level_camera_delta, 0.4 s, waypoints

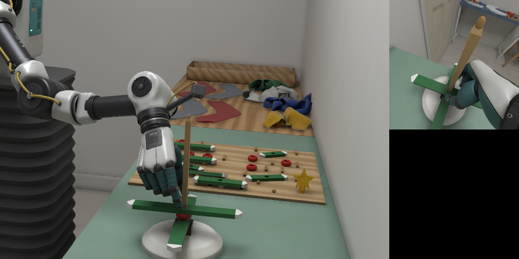R -5 407 974, 40 92 -2, -14 4 -99, 23, tips 15 20 125, 15 74 125, 7 44 74, -10 40 66, -21 39 59. Base. Camera 513, 1 27 96, 100 -5 0

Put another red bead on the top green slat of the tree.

R461441506500500500499t500501500i500500500m500500500r500500500l500500500 B500500500
